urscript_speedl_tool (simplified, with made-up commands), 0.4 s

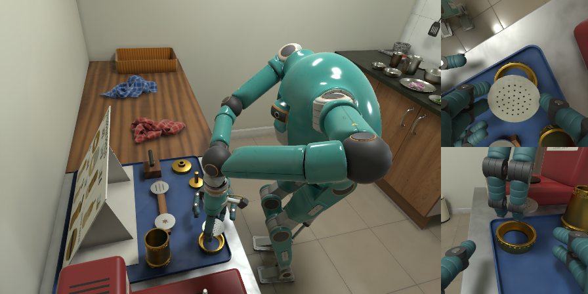R 27 680 582, -2 29 -96, -99 -13 -1, 91, tips 0 -55 145, 12 53 147, -12 53 147. L 25 649 510, 2 100 1, -28 2 -96, 56, tips 0 37 145, 12 -36 147, -12 -37 147. Camera 737, 4 59 80, 100 -7 0

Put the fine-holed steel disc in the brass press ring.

right: speedl(in_tool([0.000, 0.000, 0.000, 0.00, 0.00, 0.00]), a=5)
right: rq_move(69)
right: set_thumb([0.000, 0.000, 0.000])
right: set_index([0.000, 0.000, 0.000])
right: set_middle([0.000, 0.000, 0.000])
left: speedl(in_tool([-0.002, 0.005, 0.055, 0.00, 0.00, 0.00]), a=5)
left: rq_move(171)
left: set_thumb([0.000, 0.000, 0.000])
left: set_index([0.000, 0.000, 0.000])
left: set_middle([0.000, 0.000, 0.000])
